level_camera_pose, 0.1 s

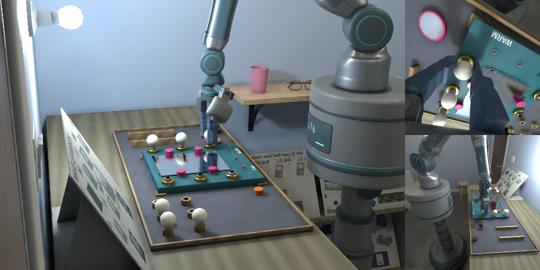R 36 598 1639, 1 100 0, 40 0 -92, 32. Base. Camera 663, 0 34 94, 100 -1 0
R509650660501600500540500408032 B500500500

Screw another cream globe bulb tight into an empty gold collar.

R507649660500600500495500400030
